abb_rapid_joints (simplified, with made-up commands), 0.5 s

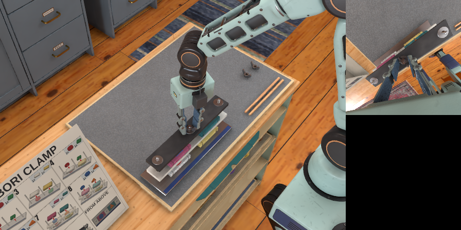R joints 7 16 25 121 -10 44 46, 409 102 153, 0 0 -100, -37 -93 0, 30. Torso joints 311. Base. Camera -1 648 1064, 40 -47 -79, -75 -66 0
MoveAbsJ [6.9,16.4,24.7,121.5,-9.6,43.8,45.5], v10, fine, tool0;
g_MoveTo 30.4;
Set_torso [310.6];
Set_base [0.0,0.0,0.0];

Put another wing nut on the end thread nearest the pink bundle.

MoveAbsJ [11.5,9.2,24.6,117.9,-4.5,53.6,36.8], v150, fine, tool0;
Set_base [0.0,0.1,0.0];
